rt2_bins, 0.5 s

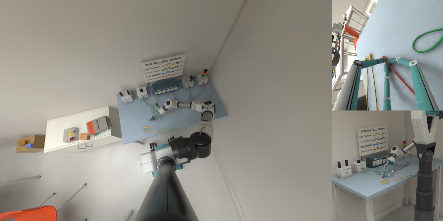R 409 34 12, -15 74 -65, 13 -64 -76, 7, tips 0 -15 200, 8 1 198, -7 1 198. Base. Camera 31 -23 1179, 35 -9 -93, -27 -96 0

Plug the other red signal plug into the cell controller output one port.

0 137 114 165 131 129 107 245 128 128 128 128 128 128 128 128 128 128 128 128
